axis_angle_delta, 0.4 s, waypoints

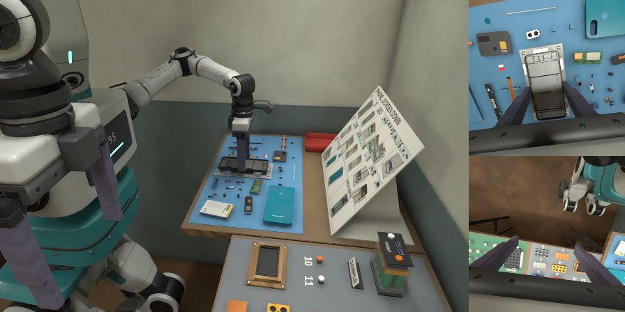R 292 -330 285, 0 0 -100, 0 100 0, 128. L 407 323 36, 0 0 -100, -4 -100 0, 73. Base. Camera 522 -582 568, -14 86 -49, 99 14 -3

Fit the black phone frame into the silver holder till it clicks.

right position: 0.0 0.0 0.0
left position: 0.0 0.0 -0.5; rotation: 0.92 0.03 -0.39 0.1; gripper: 6.3
base: 0.0 0.0 0.0
